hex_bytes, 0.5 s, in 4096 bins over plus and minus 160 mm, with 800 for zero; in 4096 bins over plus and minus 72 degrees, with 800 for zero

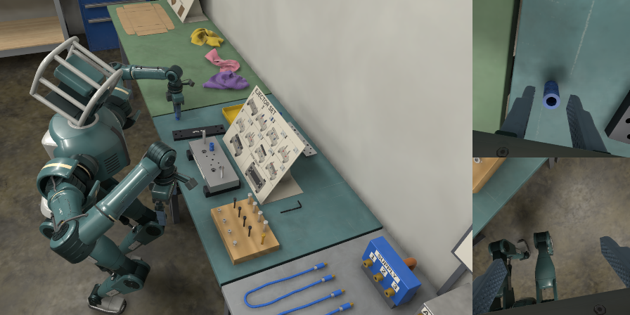R -164 893 733, 0 100 0, -13 0 -99, 110. L -232 1095 1480, 0 100 0, 38 0 -93, 38. Base. Camera 1140, 3 68 73, 100 -5 0

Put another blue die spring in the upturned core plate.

8008008008008008000007FF7FD872800800800FF8800800800
